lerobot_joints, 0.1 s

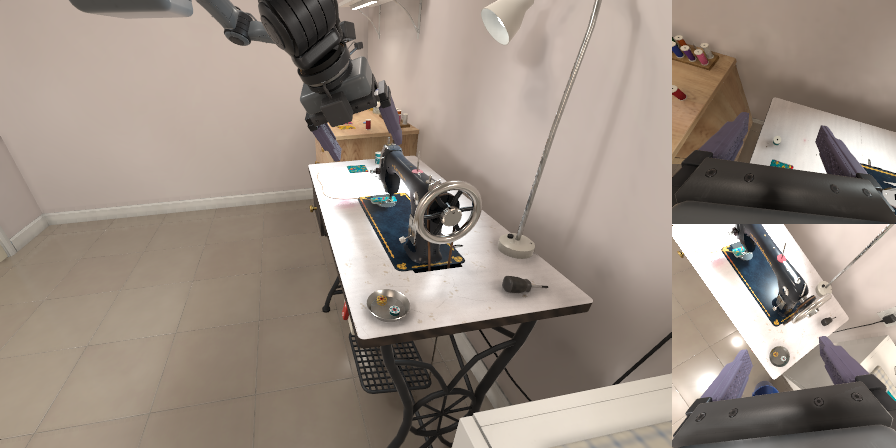R joints 40 98 -70 118 -28 1 -141, 405 -429 1091, 46 30 -83, 85 -42 32, 94. L joints 30 55 -45 95 -24 -43 -95, 628 371 1059, 74 9 -67, 12 -99 0, 94. Torso joints 610. Base. Camera 276 -932 1238, 13 86 -50, 98 -17 -3
{"right_j1.pos": 39.6, "right_j2.pos": 98.2, "right_j3.pos": -70.0, "right_j4.pos": 118.3, "right_j5.pos": -27.6, "right_j6.pos": 0.9, "right_j7.pos": -141.0, "right_grip.pos": 100, "left_j1.pos": 30.1, "left_j2.pos": 55.1, "left_j3.pos": -45.4, "left_j4.pos": 95.4, "left_j5.pos": -23.9, "left_j6.pos": -43.1, "left_j7.pos": -95.2, "left_grip.pos": 100, "t1.pos": 609.5, "forward.pos": 0.0, "left.pos": 0.0, "turn_left.pos": 0.0}

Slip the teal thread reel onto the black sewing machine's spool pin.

{"right_j1.pos": 38.8, "right_j2.pos": 98.9, "right_j3.pos": -68.3, "right_j4.pos": 119.0, "right_j5.pos": -28.2, "right_j6.pos": 1.3, "right_j7.pos": -140.3, "right_grip.pos": 100, "left_j1.pos": 30.4, "left_j2.pos": 55.4, "left_j3.pos": -44.8, "left_j4.pos": 96.2, "left_j5.pos": -25.5, "left_j6.pos": -43.5, "left_j7.pos": -94.3, "left_grip.pos": 100, "t1.pos": 584.4, "forward.pos": 0.0, "left.pos": 0.3, "turn_left.pos": 0.0}
